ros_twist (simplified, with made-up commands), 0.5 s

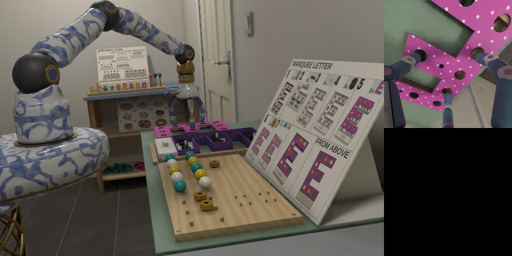R 609 168 23, 0 0 -100, 40 92 0, 104, tips 0 -60 147, 52 30 147, -52 30 147. Base. Camera -128 -1035 304, 51 83 -21, 84 -54 -7

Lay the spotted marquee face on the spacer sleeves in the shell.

twist: {linear: {x: -0.001, y: 0.001, z: -0.028}, angular: {x: 0.00, y: 0.00, z: 0.00}}
gripper: {position: 0.091}
thumb: {thumb_x: 0.000, thumb_y: 0.014, thumb_z: 0.000}
index: {index_x: -0.015, index_y: -0.009, index_z: 0.000}
middle: {middle_x: 0.015, middle_y: -0.008, middle_z: 0.000}
cmd_vel: {linear: {x: 0.000, y: 0.000}, angular: {z: 0.000}}
